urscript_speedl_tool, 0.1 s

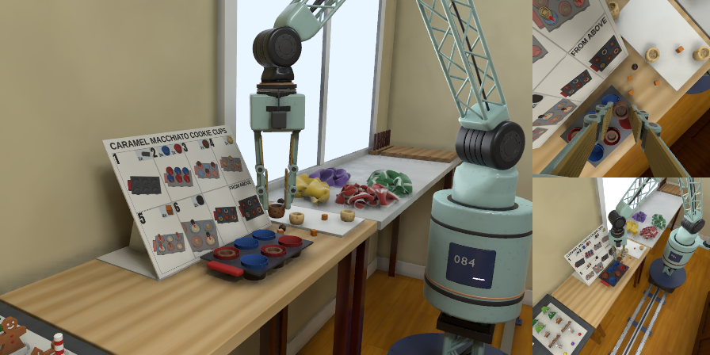R 30 276 1036, 3 100 0, 100 -3 7, 38. Base. Camera 397, 0 21 98, 100 -2 0

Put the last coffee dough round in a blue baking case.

speedl(in_tool([-0.008, -0.066, 0.044, 0.00, 0.00, 0.00]), a=5)
rq_move(207)
set_base([0.000, 0.000, 0.00])
